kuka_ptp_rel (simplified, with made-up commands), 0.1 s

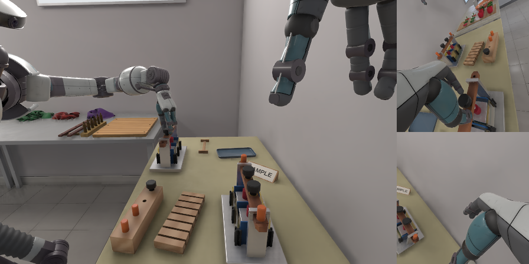R joints 23 110 19 91 106 -64 8, 680 -611 430, 0 0 -100, 100 0 0, 119, tips 21 -14 152, 30 130 154, 6 130 155. L joints 106 53 -71 113 99 -65 -23, 646 106 171, 1 0 -100, -18 98 0, 27, tips 22 -25 153, 22 -91 155, 9 -54 92. Torso joints 404. Base. Camera 446 -784 461, 35 88 -32, 93 -37 -2

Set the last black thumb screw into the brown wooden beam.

L: PTP_REL {A1 0.39, A2 -0.05, A3 0.28, A4 0.00, A5 0.33, A6 -0.43, A7 0.21}
L: GRIP(26.7)
